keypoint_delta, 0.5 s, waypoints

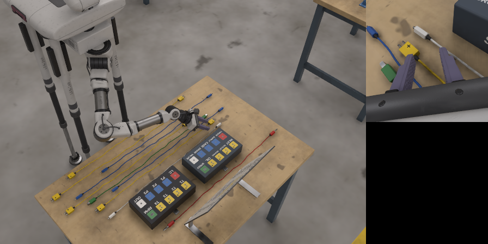R 147 1622 1321, 81 57 11, 14 0 -99, 40. Base. Camera 1649, 1 77 64, 100 -1 0

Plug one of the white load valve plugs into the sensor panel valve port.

R545506506 B500500500
